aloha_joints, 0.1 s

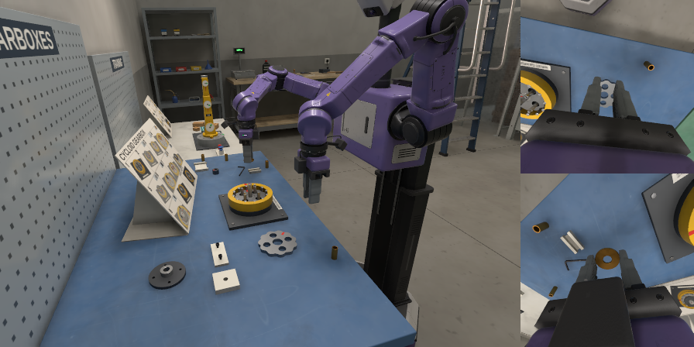R joints 114 42 65 103 77 95 49, 494 -165 101, -1 -1 -100, 37 93 -1, 41. L joints 167 12 3 123 -3 -54 26, 420 259 133, 0 0 -100, 0 100 0, 23. Torso joints 718. Base. Camera 728 894 514, -23 -88 -41, -96 27 -3
[2.913, 0.215, 0.047, 2.138, -0.056, -0.937, 0.460, 0.25, 1.994, 0.731, 1.141, 1.806, 1.347, 1.659, 0.854, 0.43, 0.718, 0.000, 0.000, 0.000]

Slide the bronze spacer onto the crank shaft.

[2.913, 0.216, 0.046, 2.138, -0.055, -0.937, 0.460, 0.25, 1.951, 0.492, 1.208, 1.632, 1.401, 1.659, 0.786, 0.33, 0.718, 0.000, 0.000, 0.001]
